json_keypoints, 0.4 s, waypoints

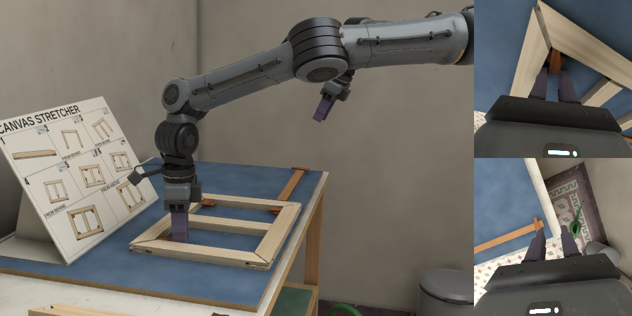R 578 -209 183, 42 4 -91, 9 -100 0, 32. L 566 521 32, -2 -1 -100, 51 -86 0, 24. Base. Camera -83 1345 460, 51 -82 -24, -85 -53 1
{"right": {"points": [527.3, -213.1, 292.2, 575.4, -182.7, 183.4, 579.9, -234.7, 183.4]}, "left": {"points": [567.7, 521.7, 151.8, 577.1, 501.5, 31.8, 554.3, 539.6, 31.9]}, "base": [0.0, 0.0, 0.000]}

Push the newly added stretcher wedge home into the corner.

{"right": {"points": [527.6, -213.5, 292.8, 575.2, -182.3, 184.0, 579.7, -234.3, 183.5]}, "left": {"points": [563.7, 511.7, 172.2, 574.5, 492.1, 52.2, 549.4, 528.7, 52.2]}, "base": [0.4, -0.2, 0.000]}
